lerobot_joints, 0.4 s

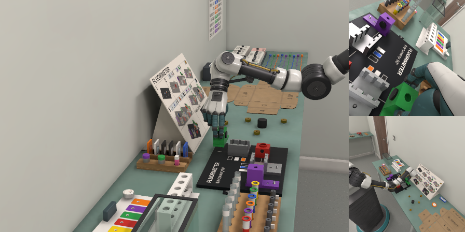R joints 39 20 69 52 -98 -69, 551 -290 73, 0 0 -100, 33 94 0, 38, tips 16 19 124, 24 72 125, 7 72 125, -10 43 56, -22 42 51. Torso joints 428. Base. Camera 793 1193 670, -6 -94 -34, -100 7 -3
{"j1.pos": 39.2, "j2.pos": 19.7, "j3.pos": 68.7, "j4.pos": 52.5, "j5.pos": -97.6, "j6.pos": -69.5, "grip.pos": 40, "thumb_x.pos": 16.1, "thumb_y.pos": 19.0, "thumb_z.pos": 124.3, "index_x.pos": 24.3, "index_y.pos": 72.2, "index_z.pos": 125.3, "middle_x.pos": 6.8, "middle_y.pos": 72.3, "middle_z.pos": 124.9, "ring_x.pos": -10.5, "ring_y.pos": 42.7, "ring_z.pos": 56.2, "little_x.pos": -22.1, "little_y.pos": 42.0, "little_z.pos": 51.1, "t1.pos": 428.3, "forward.pos": 0.0, "left.pos": 0.0, "turn_left.pos": 0.0}

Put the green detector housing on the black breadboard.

{"j1.pos": 39.9, "j2.pos": 19.1, "j3.pos": 66.1, "j4.pos": 51.5, "j5.pos": -97.0, "j6.pos": -70.5, "grip.pos": 24, "thumb_x.pos": 19.1, "thumb_y.pos": 48.1, "thumb_z.pos": 116.2, "index_x.pos": 22.3, "index_y.pos": 57.8, "index_z.pos": 121.2, "middle_x.pos": 6.1, "middle_y.pos": 58.7, "middle_z.pos": 120.1, "ring_x.pos": -10.7, "ring_y.pos": 42.9, "ring_z.pos": 55.8, "little_x.pos": -21.7, "little_y.pos": 42.0, "little_z.pos": 51.3, "t1.pos": 428.4, "forward.pos": -0.1, "left.pos": 0.1, "turn_left.pos": 0.0}
